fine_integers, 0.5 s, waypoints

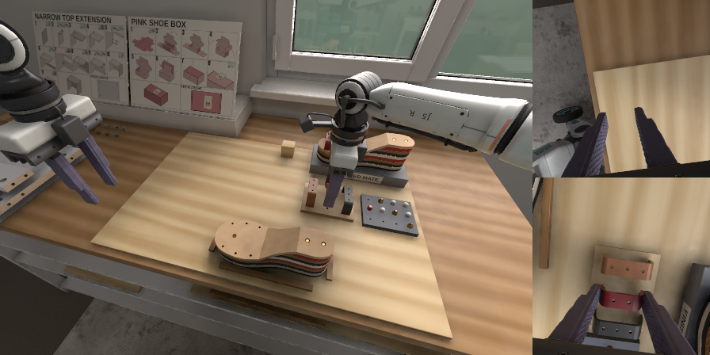R 557 -73 53, 0 0 -100, 100 -6 0, 60. L 387 399 152, 0 0 -100, 100 -6 0, 40. Base. Camera 150 15 480, 70 13 -70, 19 -98 0
55696,-7330,5264,22809,21554,-20,6022,38733,39872,15154,-22830,-21570,-2,3963,0,0,0

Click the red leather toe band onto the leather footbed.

51499,-1722,11248,22815,21552,-17,5072,38727,39875,15149,-22830,-21569,-10,3963,-1,0,0
